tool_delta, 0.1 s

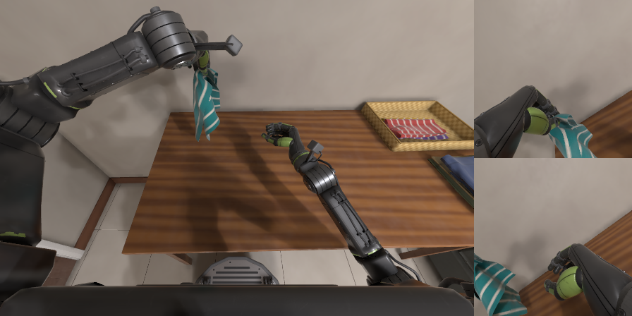R 103 402 426, -84 19 51, 50 -12 86, 19, tips 15 30 124, 21 64 125, 4 64 125, -13 64 122, -27 66 109. L -90 227 499, 1 89 46, -1 46 -89, 0, tips 14 -39 125, 21 -51 126, 3 -49 126, -12 -47 122, -28 -48 110. Base. Head 0 52. Camera 1355, 0 79 62, 100 0 0

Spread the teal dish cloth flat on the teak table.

R504503504504504498500t500500500m500500500r500500500l500500500 L502502498500505509500t504479492i500512495m501507497r500499500l500500500 B500500500 E501500
